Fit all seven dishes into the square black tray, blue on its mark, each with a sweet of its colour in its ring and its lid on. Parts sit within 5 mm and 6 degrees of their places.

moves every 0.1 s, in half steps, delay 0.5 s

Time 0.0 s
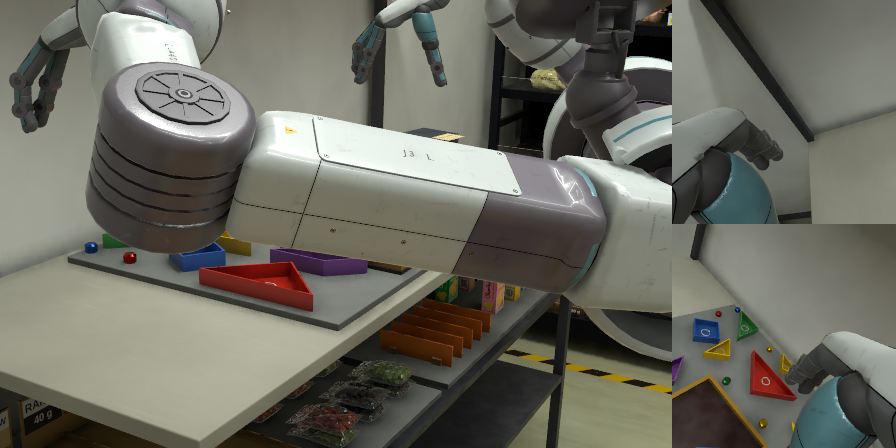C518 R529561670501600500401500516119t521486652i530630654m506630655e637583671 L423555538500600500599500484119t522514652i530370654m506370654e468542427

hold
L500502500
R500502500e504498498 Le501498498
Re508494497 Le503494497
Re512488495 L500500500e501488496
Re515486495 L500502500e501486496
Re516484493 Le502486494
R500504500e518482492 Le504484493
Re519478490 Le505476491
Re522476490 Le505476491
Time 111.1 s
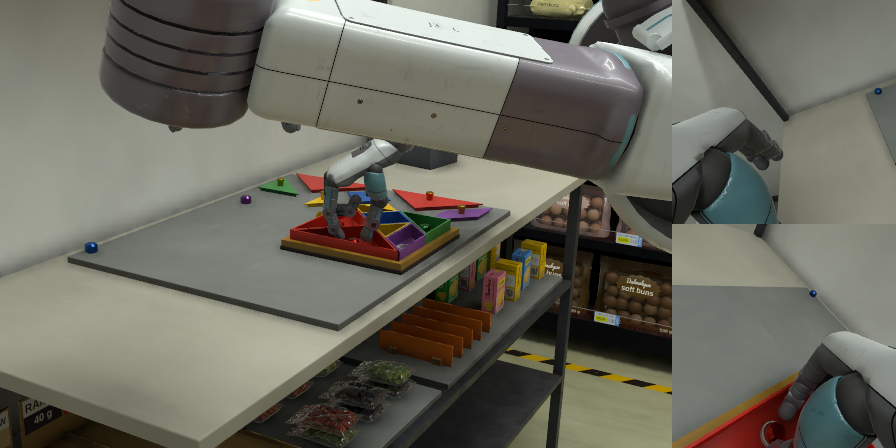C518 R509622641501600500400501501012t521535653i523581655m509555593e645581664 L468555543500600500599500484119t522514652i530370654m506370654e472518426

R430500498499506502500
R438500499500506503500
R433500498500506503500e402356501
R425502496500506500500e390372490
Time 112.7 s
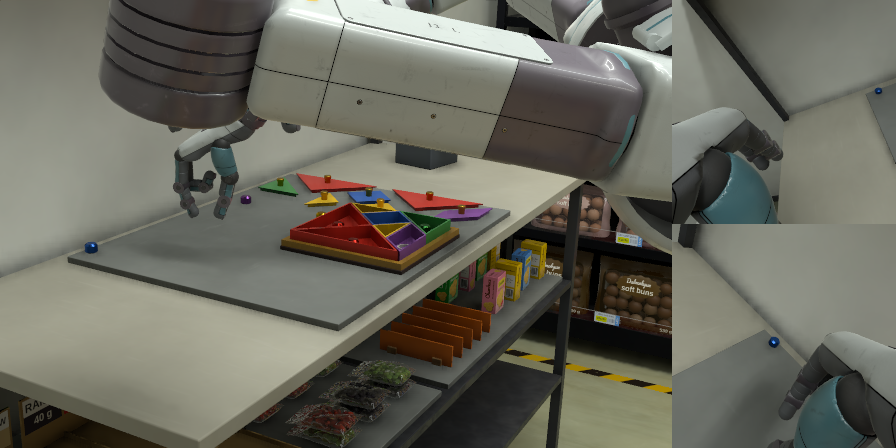C518 R440614639502600500402502522013t521535653i523581655m509555593e560507664 L468555543500600500599500484119t522514652i530370654m506370654e472518426

R402526501503510503500e421546454
R419530502503508503500e438560468
R439530503502506501500e454556477
R466520505e478530486
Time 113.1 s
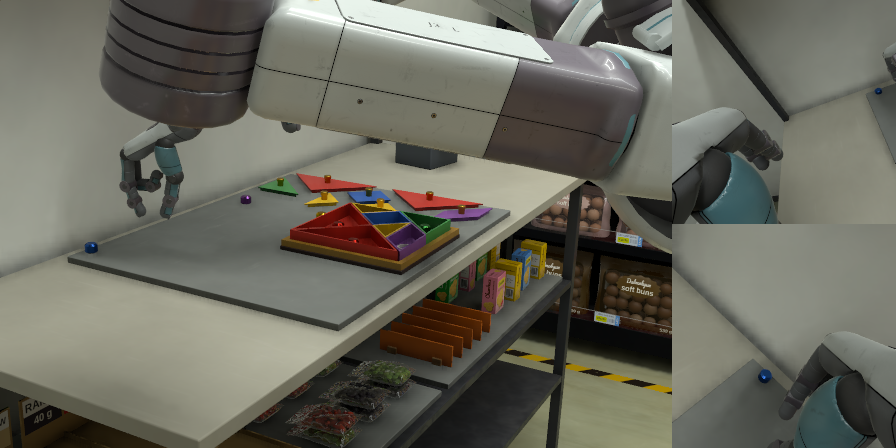C518 R420615638502600500404501528012t521535653i523581655m509555593e544506655 L468555543500600500599500484119t522514652i530370654m506370654e472518426

R488508505
hold
hold
hold
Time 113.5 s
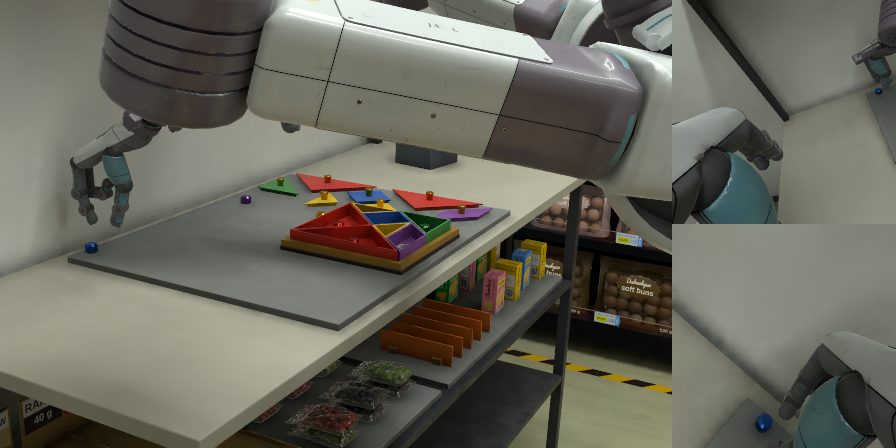C518 R399620637501600500406501534013t521535653i523581655m509555593e525517645 L468555543500600500599500484119t522514652i530370654m506370654e472518426

hold
hold
R500500503
hold
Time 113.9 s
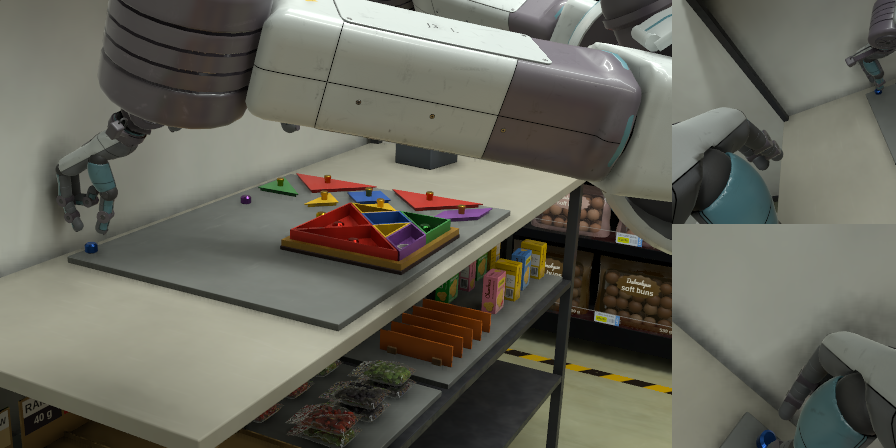C518 R396622637501600501406501535013t521535653i523581655m509555593e524518644 L468555543500600500599500484119t522514652i530370654m506370654e472518426

hold
R499500502
hold
hold
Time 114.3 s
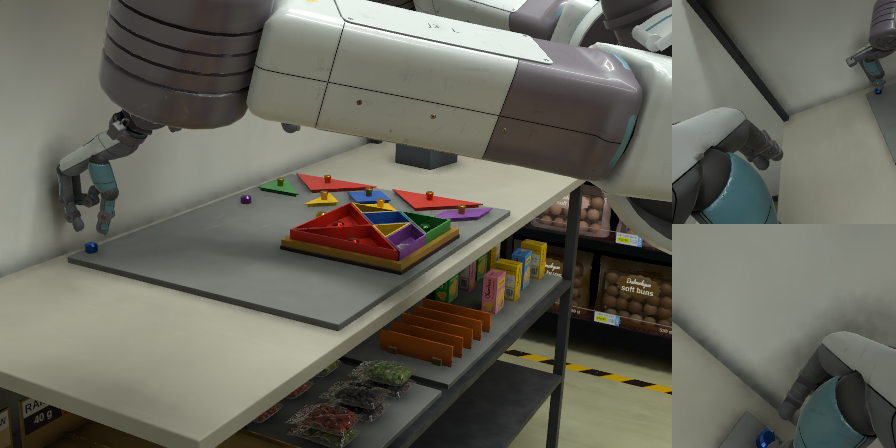C518 R396622638501600501406501535013t521535653i523581655m509555593e524518644 L468555543500600500599500484119t522514652i530370654m506370654e472518426

R500510497t501499500i500502500
R500520497
R500530497t500499500
R500532500
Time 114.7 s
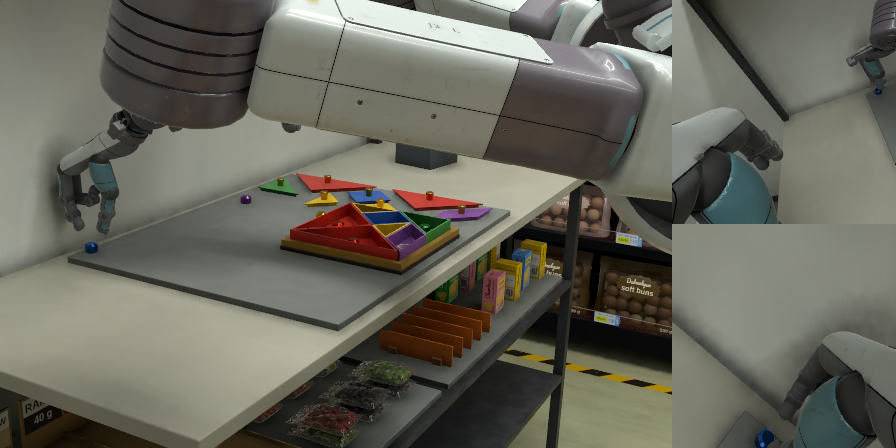C518 R396622638501600501406500535013t521535653i523581655m509555593e524518644 L468555543500600500599500484119t522514652i530370654m506370654e472518426

R500532500
R500526500
R500514500
R500506500502502501500
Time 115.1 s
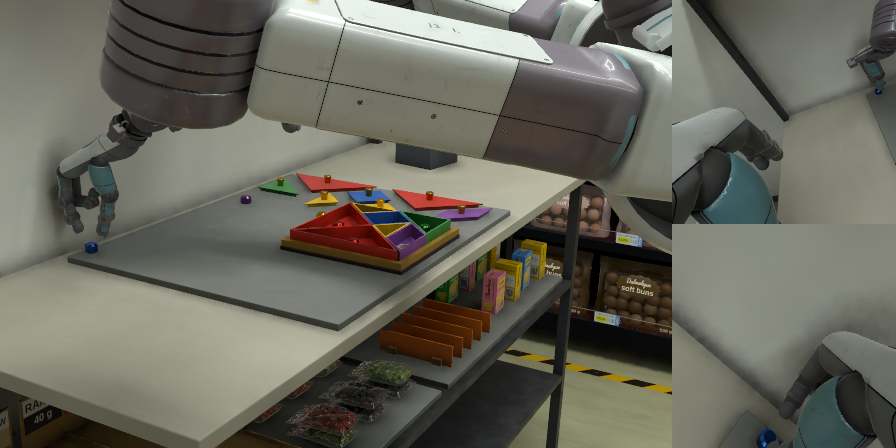C518 R396624638501600501406501535014t522534653i523582655m509555593e523520643 L468555543500600500599500484119t522514652i530370654m506370654e472518426

hold
hold
hold
hold
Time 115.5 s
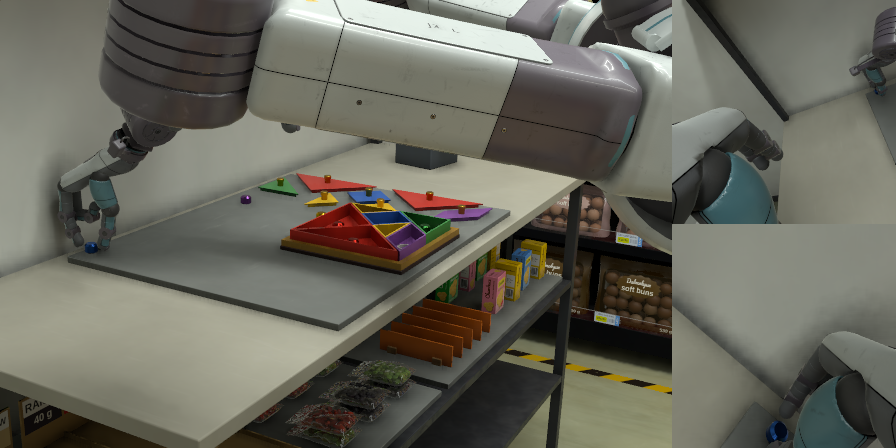C518 R396630638501600501406501535014t521534653i523583655m509555593e522522643 L468555543500600500599500484119t522514652i530370654m506370654e472518426

hold
hold
R501500498t500499500
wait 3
Rt500504500i500497500
Rt500505500i500496500
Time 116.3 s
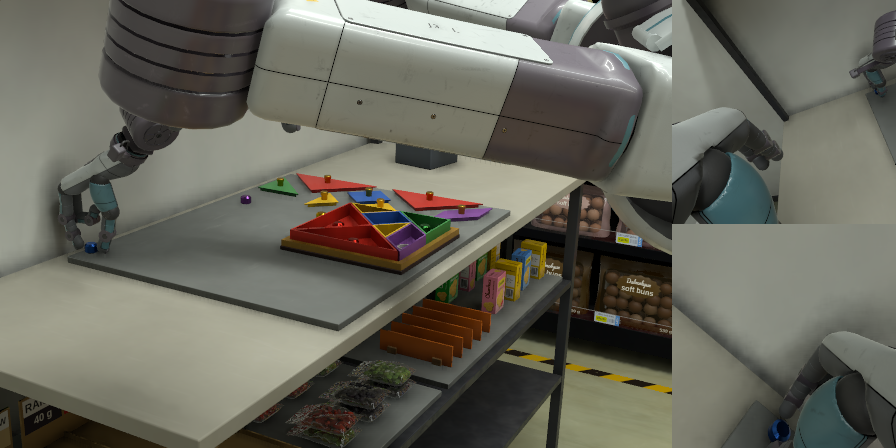C518 R396630638500600501407500536014t521534653i523583655m509555593e522522643 L468555543500600500599500484119t522514652i530370654m506370654e472518426

Rt500505500i500496500
Rt500501500i499500500
Rt500502500i500498500m500500498
Rm500500497
R500486500m500500497
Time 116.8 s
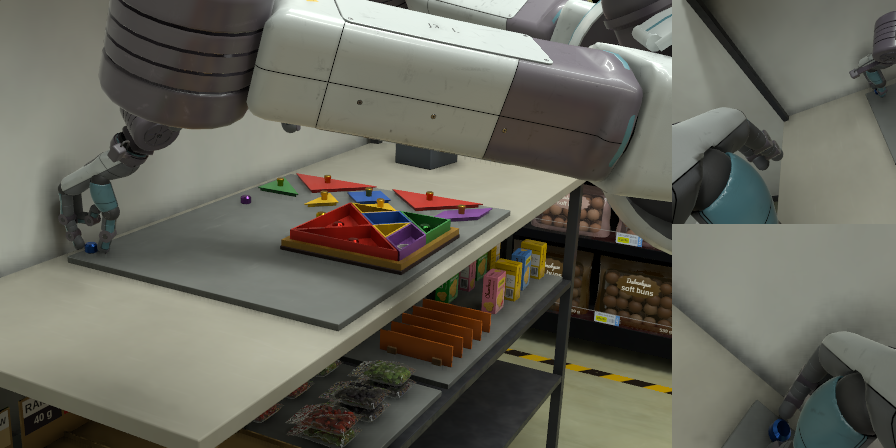C518 R396630637500600501407500536011t521536653i523580655m509555593e522522643 L468555543500600500599500484119t522514652i530370654m506370654e472518426

R504464501t500502499i500498499m500500498
R519440506t500503499i500498499m500500498
R543426511500502500500
R572432517
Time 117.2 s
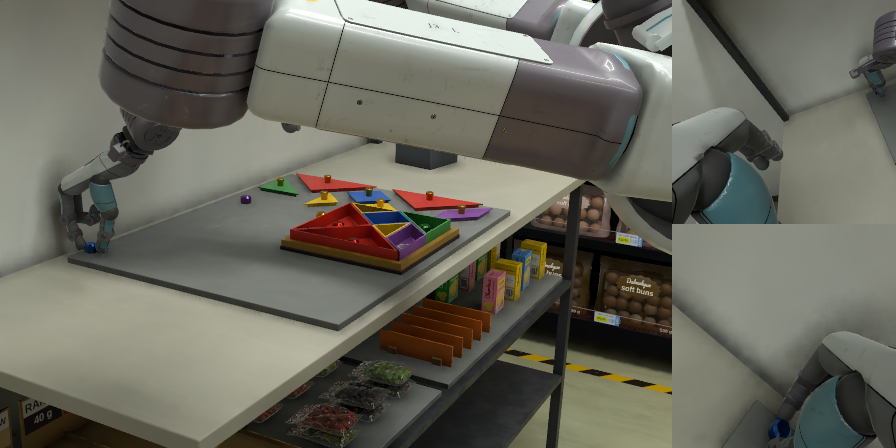C518 R396630637500600501407500536008t521538653i523578655m509555591e522522643 L468555543500600500599500484119t522514652i530370654m506370654e472518426

R597454522498504499500
R613482525498504499500
R617498529498504499500
R618502528498504499500
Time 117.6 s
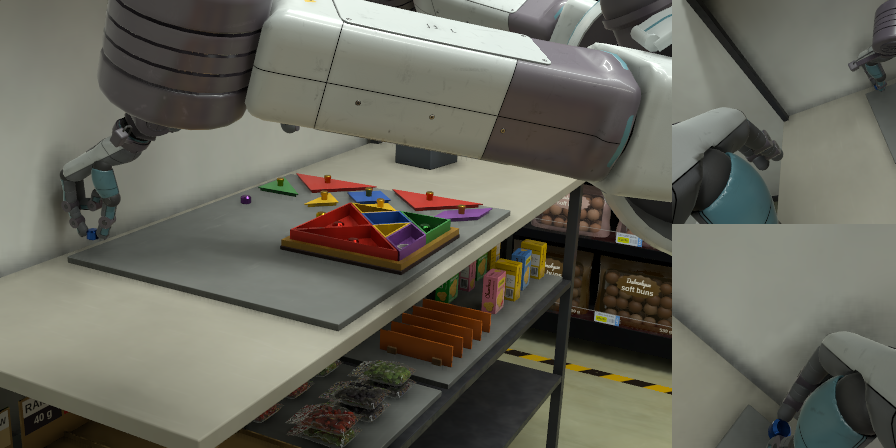C518 R399620638500600502407500536006t521539653i524577654m509555588e527515646 L467555543500600500599500484119t522514652i530370654m506370654e472518426

R618502528500504497500e610510559
R620500529500504497500
R620500529500504497500
R620502529498504499500
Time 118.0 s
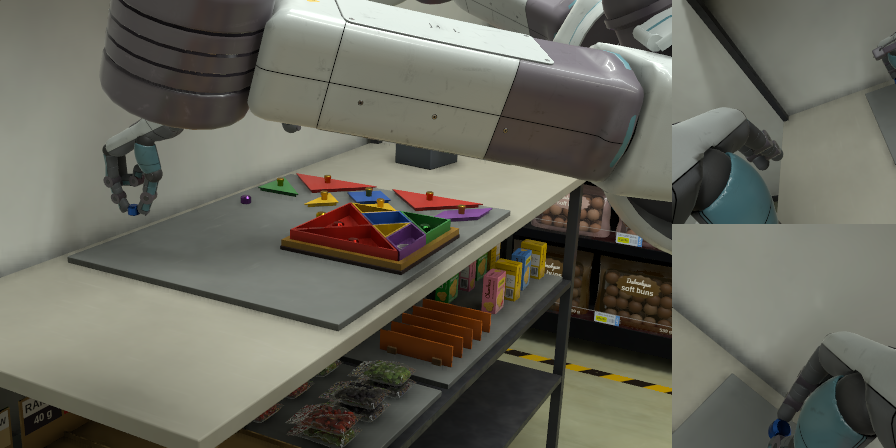C518 R420614643499600501408499539006t521540653i524577654m509555588e546509658 L468555543500600500599500484119t522514652i530370654m506370654e472518426

R618504528498504499500
R619502530500504497500
R619502530500504497500
R616502528500504497500
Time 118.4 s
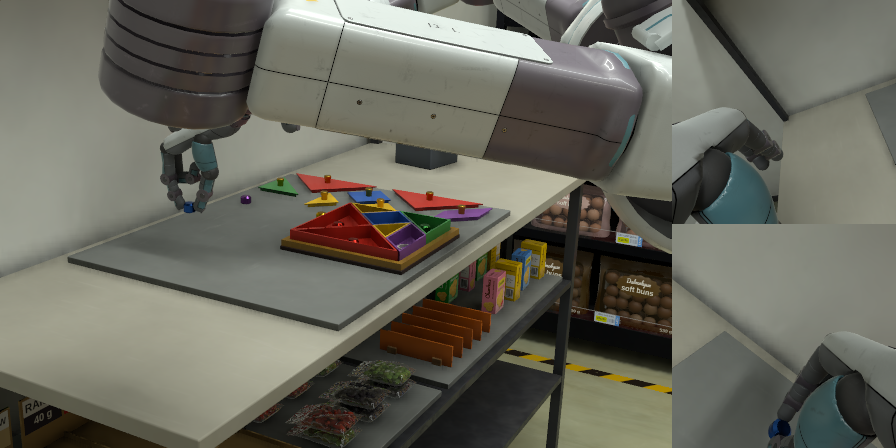C518 R444614648500600501409499541006t521540653i524577654m509555588e570512669 L468555543500600500599500484119t522514652i530370654m506370654e472518426

R608504524498504499500
R601502523498504499500e627642496
R604504526500504497500e625634480
R612502529501504496500e625620467
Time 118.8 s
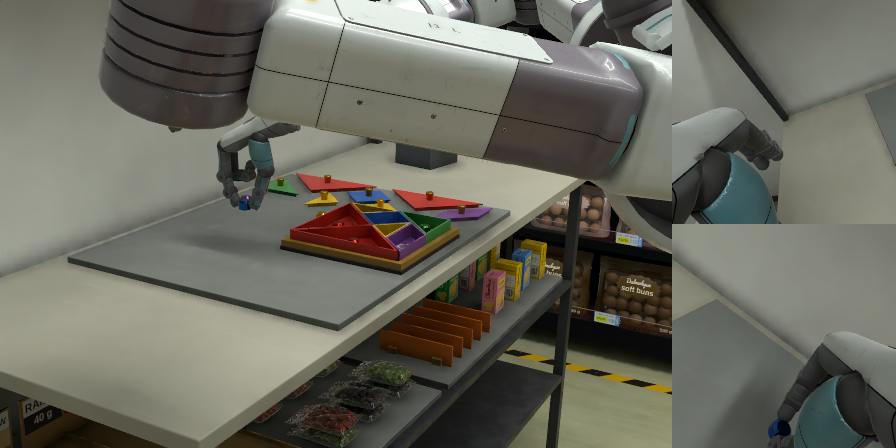C518 R467614654500600501410499544006t521540653i524577654m509555588e597524676 L468555543500600500599500484119t522514652i530370654m506370654e472518426

R616500531500504497500
R619504530500504497500
R614512529501504498500
R607522528501504498500e604574434
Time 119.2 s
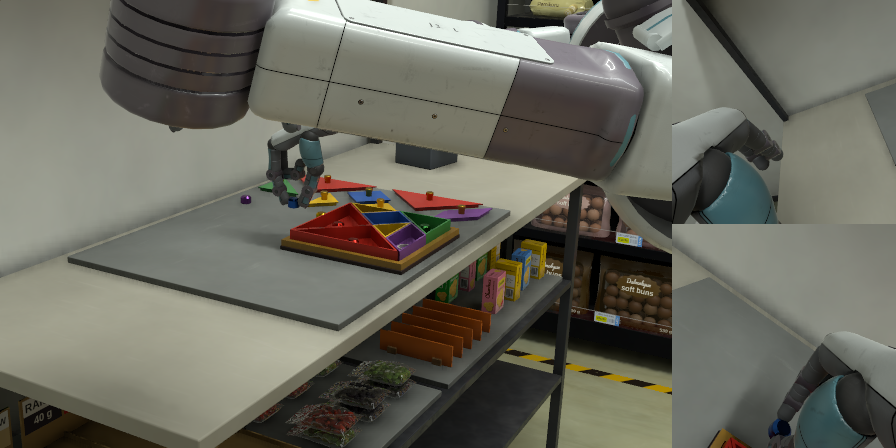C518 R489614658500600500411500546006t521540653i524577654m509555588e624552676 L468555543500600500599500484119t522514652i530370654m506370654e472518426

R588526523500504497500e585550444
R567524517500504497500e560530457
R536516510
hold
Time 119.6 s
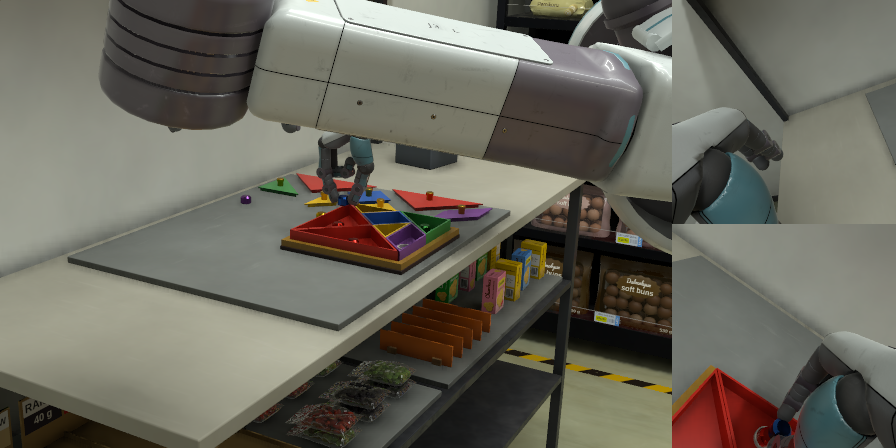C518 R511614663500600500413500549006t521540653i524577654m509555588e648574664 L468555543500600500599500484119t522514652i530370654m506370654e472518426

hold
hold
hold
R501508498
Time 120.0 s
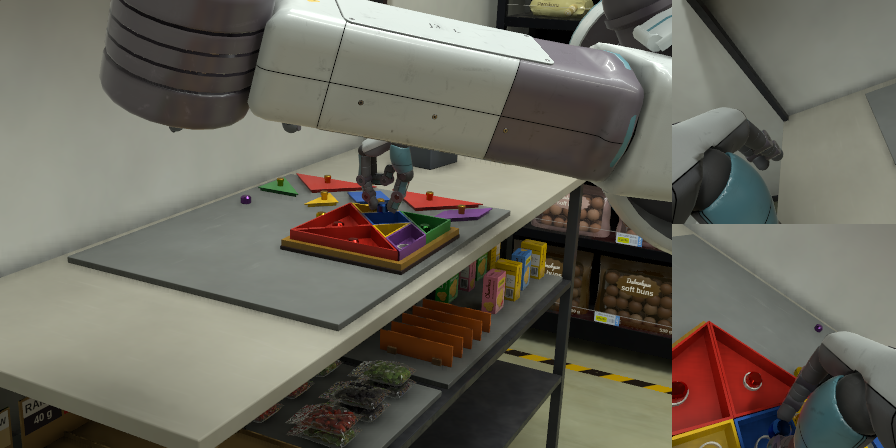C518 R526619667500600500414500551006t521540653i524577654m509555588e662582655 L468555543500600500599500484119t522514652i530370654m506370654e472518426

R503516500
R503526500
R500528500
R500526500
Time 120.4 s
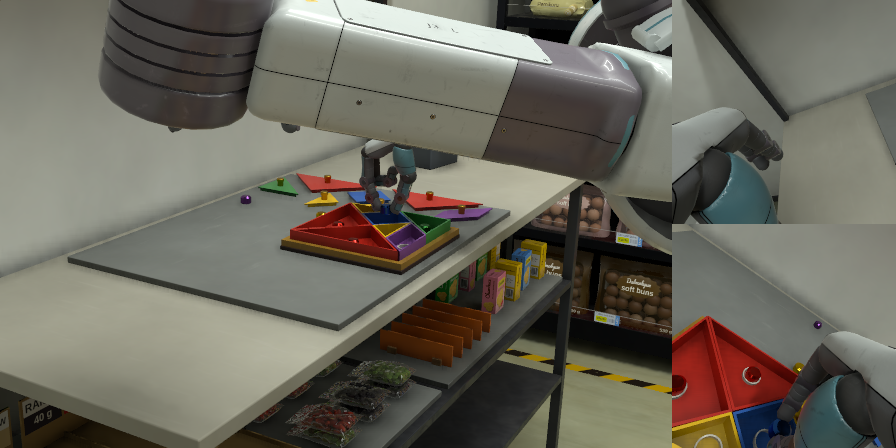C518 R525619667501600500414501551006t521540653i524577654m509555588e662582655 L468555543500600500599500484119t522514652i530370654m506370654e472518426

R500520500
R500514500
hold
hold
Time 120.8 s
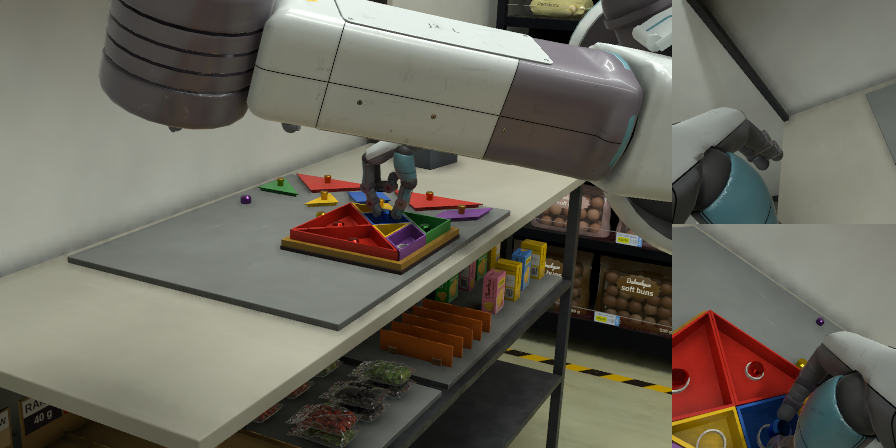C518 R526623667501600500414501551006t521540653i524577654m509555588e663583654 L468555543500600500599500484119t522514652i530370654m506370654e472518426

hold
Rt500501500i500499500
Rt500498500i500501500m500500502
Rt500496500i500503500m500499504
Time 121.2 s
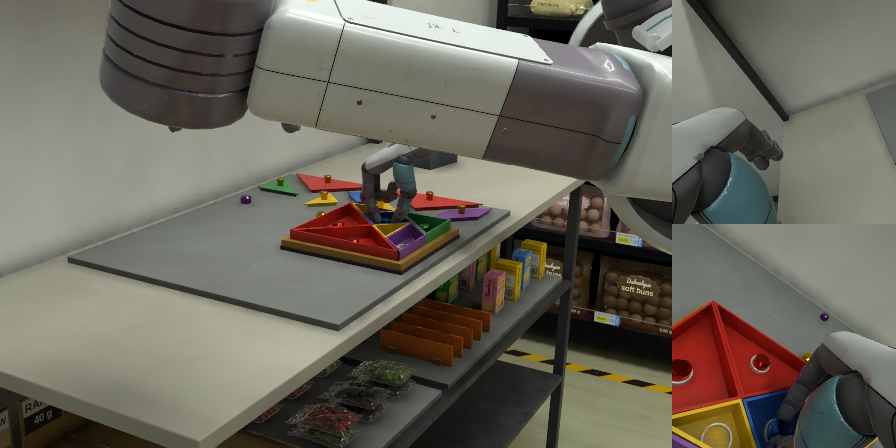C518 R526626667501600500414501551006t521540653i524577654m509555588e663584654 L468555543500600500599500484119t522514652i530370654m506370654e472518426

Rt500496500i499504500
Rm499500503
hold
R497488500
R495464503
R479446516500496500500
R454442532500494500500
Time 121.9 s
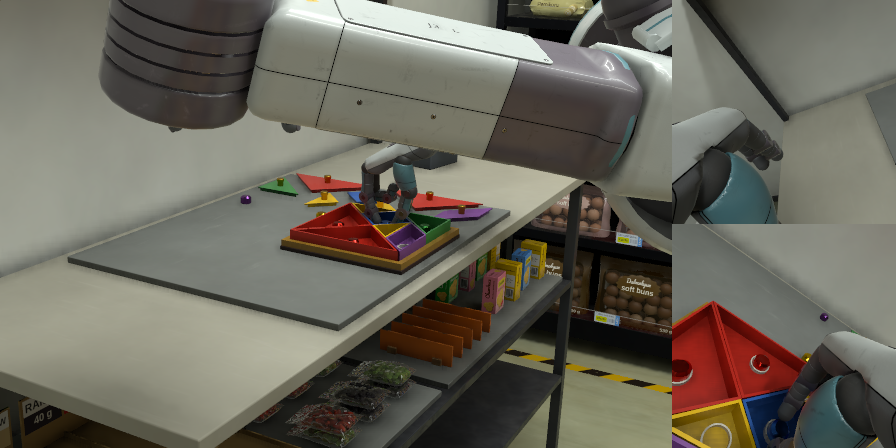C518 R526626667501600501414501551011t521536653i523581654m509554592e663584654 L468555543500600500599500484119t522514652i530370654m506370654e472518426

R427454551500492500500e430446554
R411476564500492500500
R403494570500492500500
R402500572500492500500
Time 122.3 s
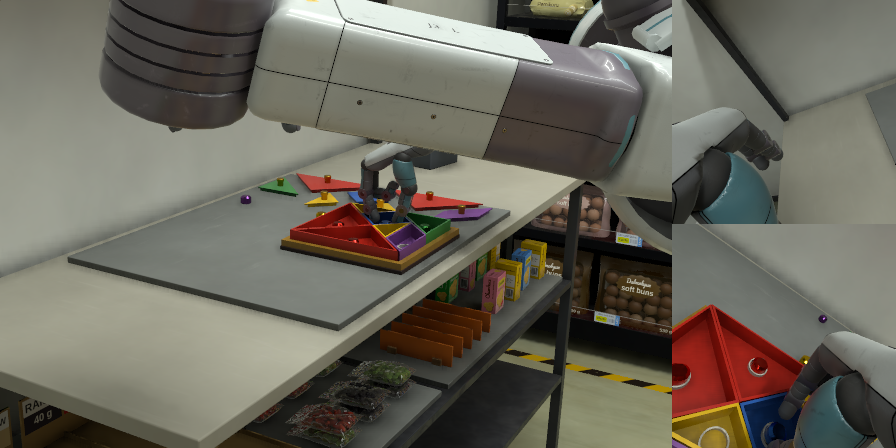C518 R525622667501600501414500551012t521535653i523582654m508554593e661583655 L468555543500600500599500484119t522514652i530370654m506370654e472518426

R401500570500490500500
R402500572502490501500
R401502573502492501500
R402502572502492501500
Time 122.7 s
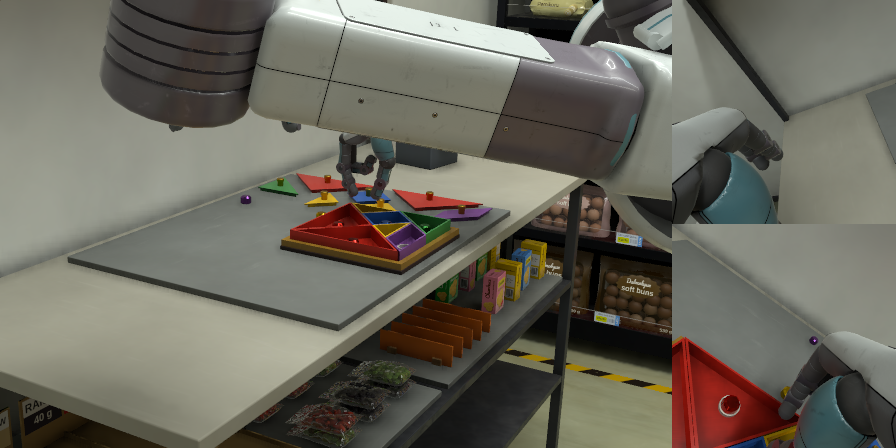C518 R511614678501600500411501546012t521535653i523582654m508554593e646571666 L468555543500600500599500484119t522514652i530370654m506370654e472518426

R399502572500492503500
R402504572500492503500e379396510
R405512571503492503500
R409526567502492501500
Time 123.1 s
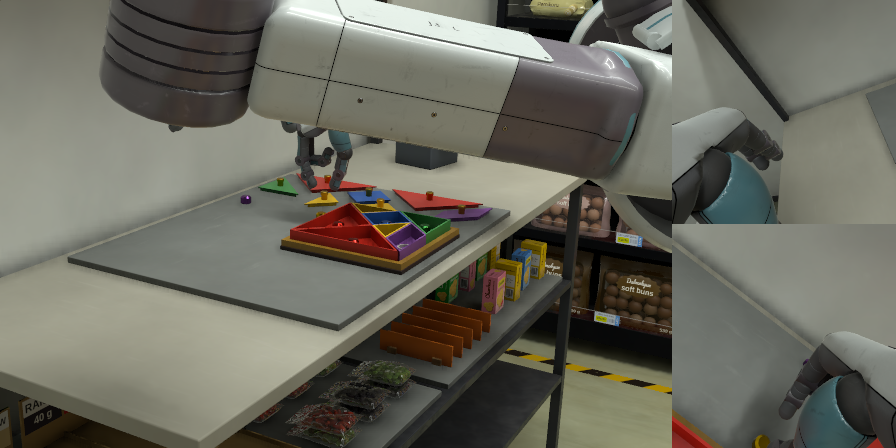C518 R491614692502600500408502540012t521535653i523582654m508554593e626553675 L468555543500600500599500484119t522514652i530370654m506370654e472518426

R421530559502492501500
R438534547502494501500
R463528531
R484516515
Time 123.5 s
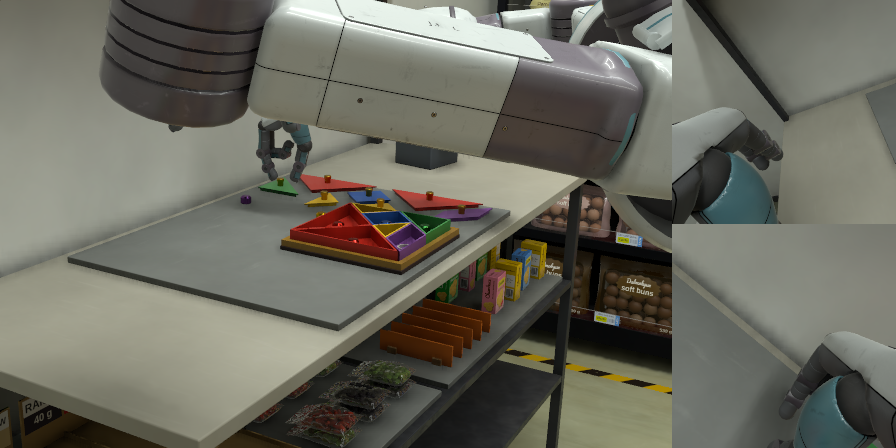C518 R472614707502600500406502534012t521535653i523582654m508554593e602532677 L468555543500600500599500484119t522514652i530370654m506370654e472518426

hold
hold
hold
R500510500500498503500t500498500i500501500
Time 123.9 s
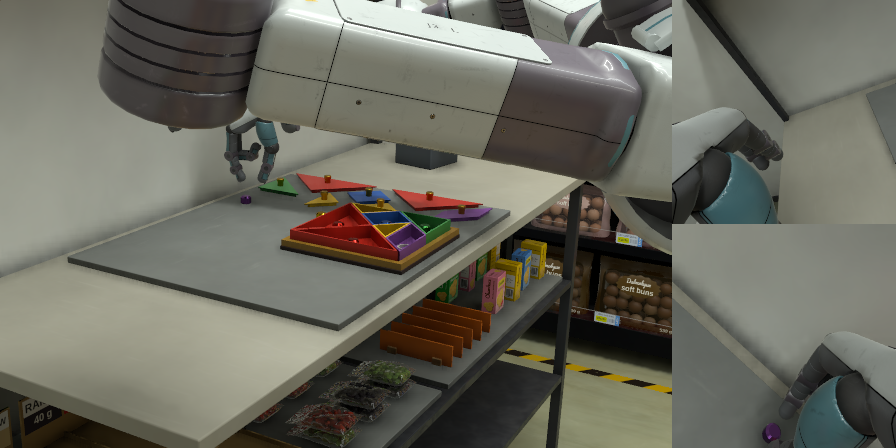C518 R458619717502600500405502530012t521535653i523582654m508554593e584527675 L468555543500600500599500484119t522514652i530370654m506370654e472518426

R499522502
R502532501
R500534500
R500532500
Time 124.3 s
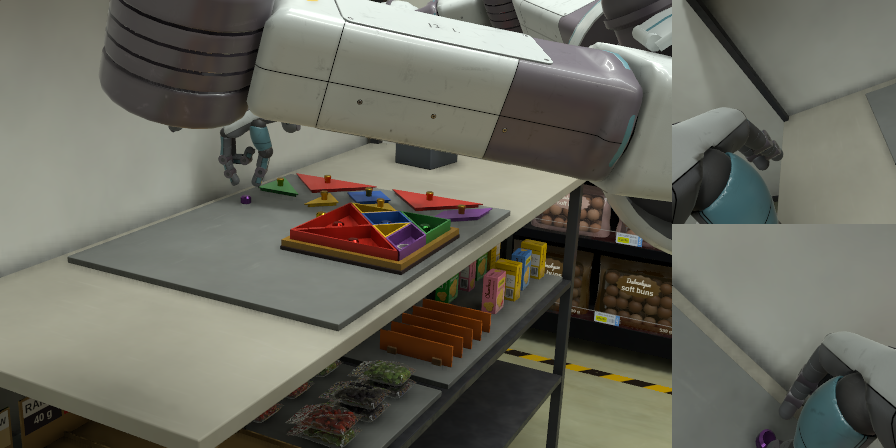C518 R456621719501600501404501530012t521535653i523582654m508554593e581527675 L468555543500600500599500484119t522514652i530370654m506370654e472518426

R500526500
R500514500
hold
hold
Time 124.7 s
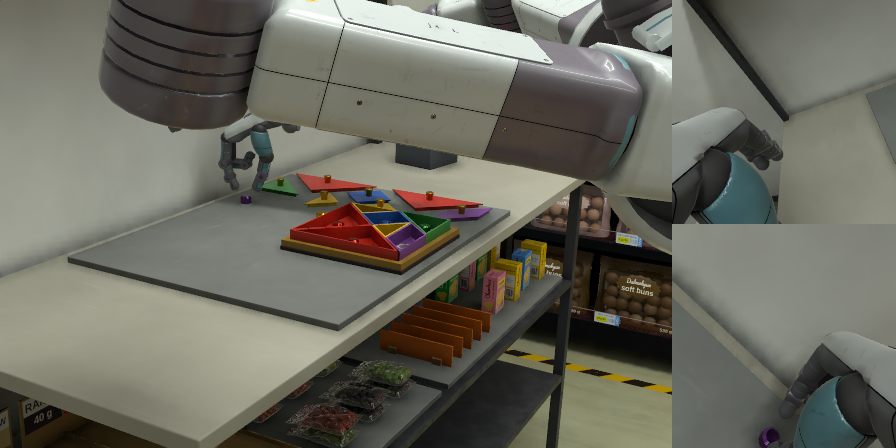C518 R456625719500600501404500529014t521534653i523582654m508554593e580529675 L468555543500600500599500484119t522514652i530370654m506370654e472518426

R502502501
hold
hold
Rt500503500i500498500
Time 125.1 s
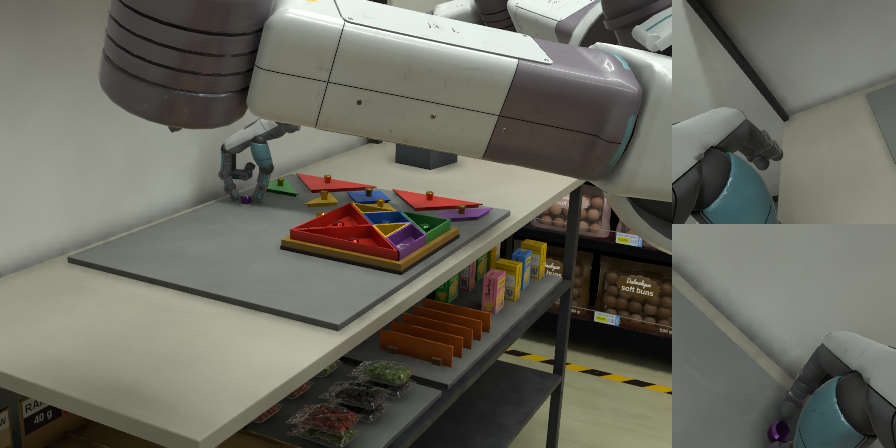C518 R456630719500600501404500529014t521534653i523582654m508554593e579530675 L468555543500600500599500484119t522514652i530370654m506370654e472518426

Rt500504500i500497500
Rt500504500
Rt500503500i500496500
Rt500499500i500501500
Rt500501500i500498500m500500498
Rm501500496
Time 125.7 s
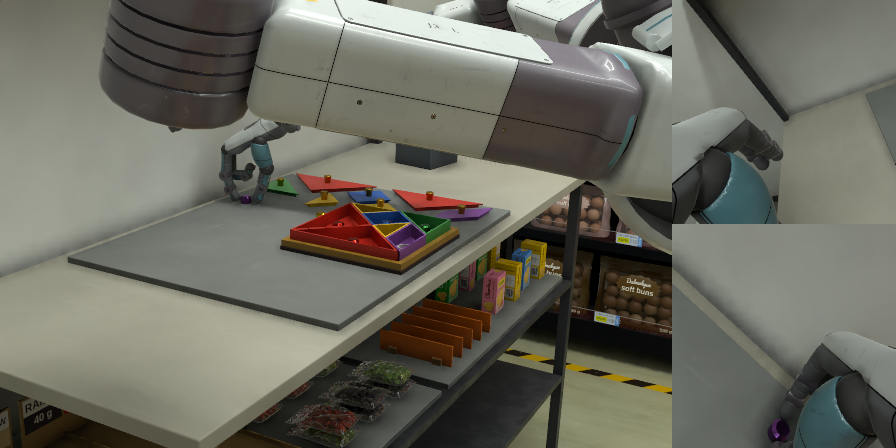C518 R456630719500600501404500529012t521535653i523582655m508554593e579530675 L468555543500600500599500484119t522514652i530370654m506370654e472518426

hold
R501488498t500501500m500500497
R504466495t500501500i500498500
R513440485500492500500t500502500
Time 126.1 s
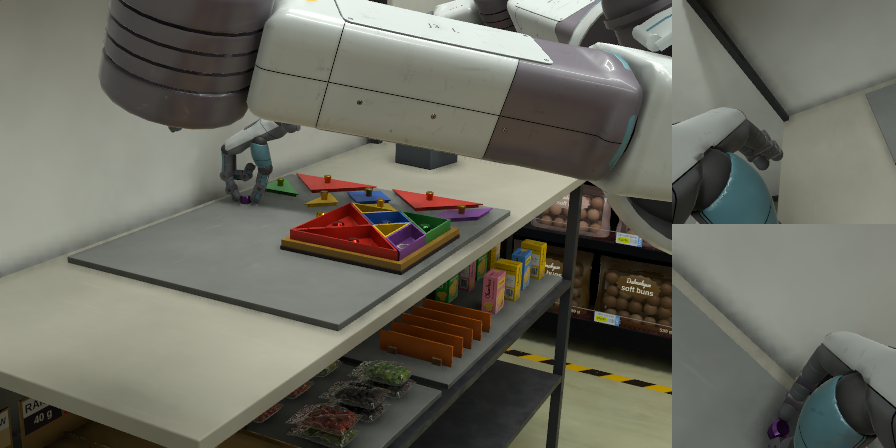C518 R456630719500600501404500529009t521537653i523580655m508554593e579530675 L468555543500600500599500484119t522514652i530370654m506370654e472518426

R530422468500480500500
R553430448500472500500t500502500i500498500
R571454429498468499500
R583482418498466499500t500502499i500497499
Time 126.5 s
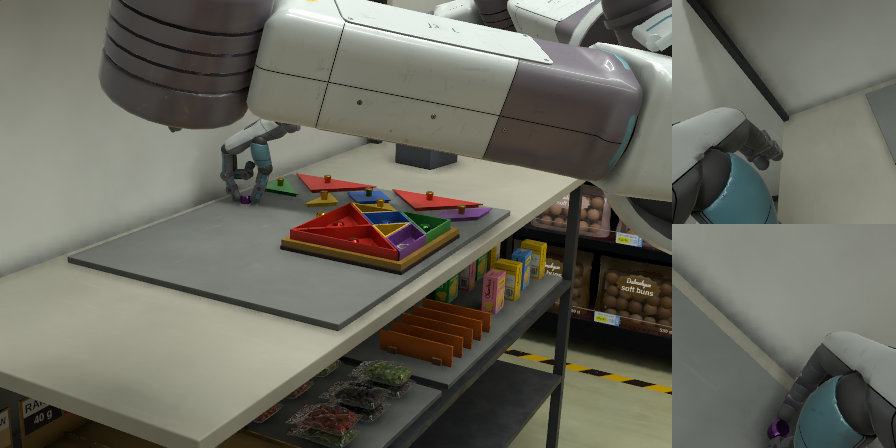C518 R456629719500600501404500529007t521538653i523578655m509555589e580529675 L468555543500600500599500484119t522514652i530370654m506370654e472518426

R585496412498466499500
R587500411497466500500t500502500
R587500411497466500500
R588500412497466497500i500498500e591570489
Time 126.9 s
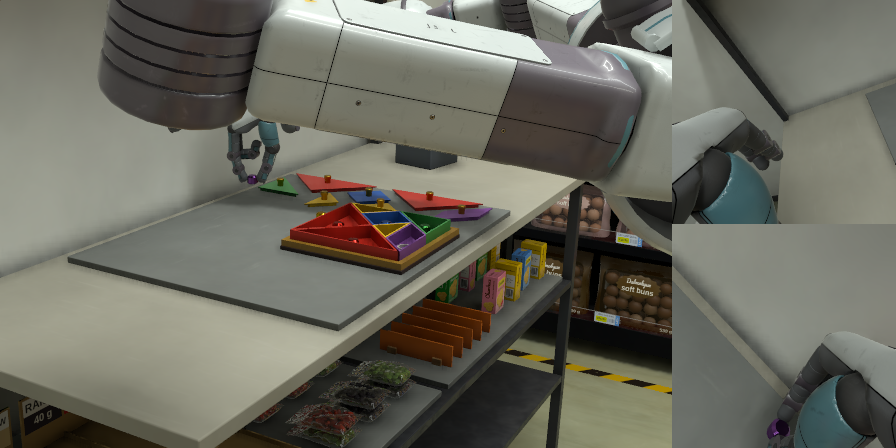C518 R463615711500600502401500516006t521540653i523577655m508554588e597531677 L468555543500600500599500484119t522514652i530370654m506370654e472518426

R588500412497466497500
R588500412497466497500
R587502411498466499500
R587502411498466499500m500500501
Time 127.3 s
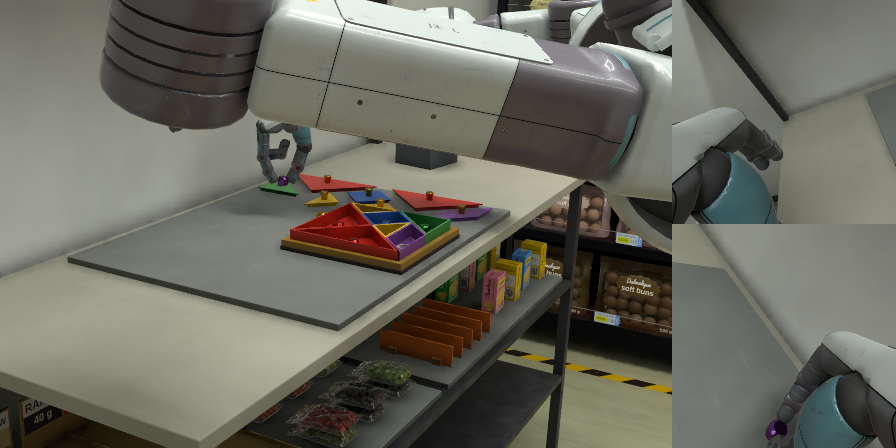C518 R480614694499600502400500493005t521540653i524576655m508554588e619545677 L468555543500600500599500484119t522514652i530370654m506370654e472518426

R588500412497466497500i500499500e563550472
R588502412497464497500m500500502
R588502412497466497500
R584508414497466497500
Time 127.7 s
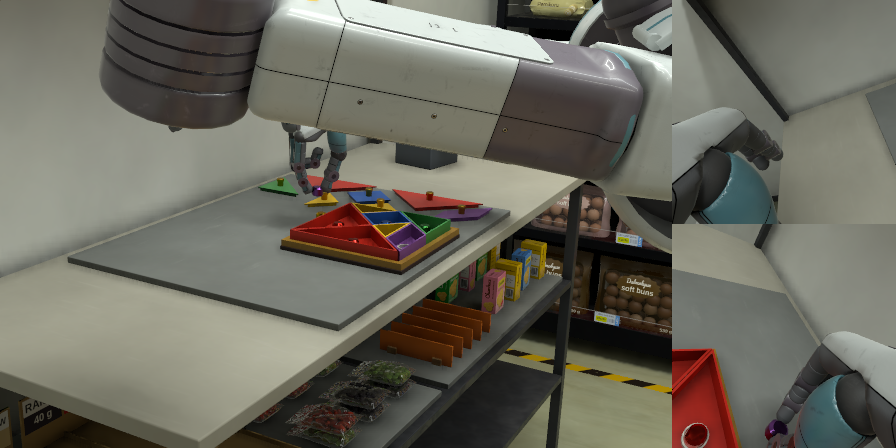C518 R497614676499600501405500470004t521540653i524576655m508554588e635559673 L468555543500600500599500484119t522514652i530370654m506370654e472518426

R581516417498468496500m500500501e552530470
R571522429500470497500e543520474
R557524443498476499500e535514477
R537518463497484497500e523510485
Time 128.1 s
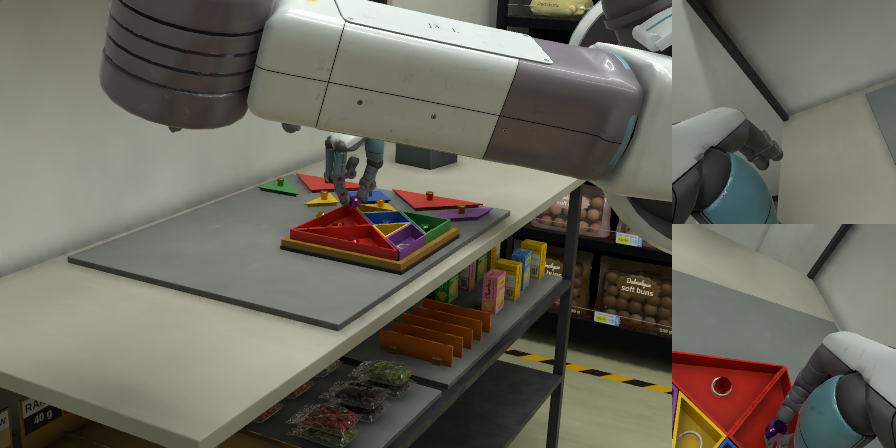C518 R514614658499600501414500449004t521540653i524576655m508554590e648569666 L468555543500600500599500484119t522514652i530370654m506370654e472518426

R518512482
hold
hold
hold
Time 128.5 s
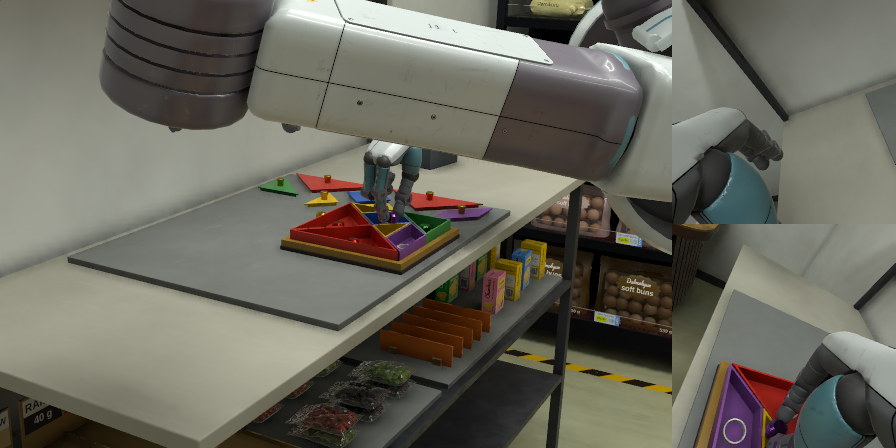C518 R529617643499600502427501432004t521540653i524576655m508554591e657575660 L468555543500600500599500484119t522514652i530370654m506370654e472518426

R500508500
R500516500
R499524502
R499526502
